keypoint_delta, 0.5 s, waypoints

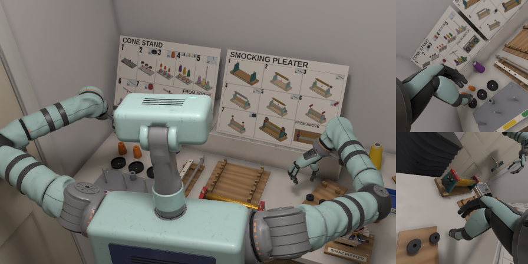R 241 1092 1076, -1 100 0, -100 -1 -3, 38, tips 13 14 105, 20 64 105, 6 65 105. L -328 930 1189, 0 100 0, -38 0 -92, 25, tips 13 -20 104, 20 -58 105, 6 -58 105. Base. Camera 1998, -6 63 78, 100 9 0

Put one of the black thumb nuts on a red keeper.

R524540503498499502508500494t500501500i500500500m500500501 L500500500502500504498500496t500500500i500500500m500500500 B500500500
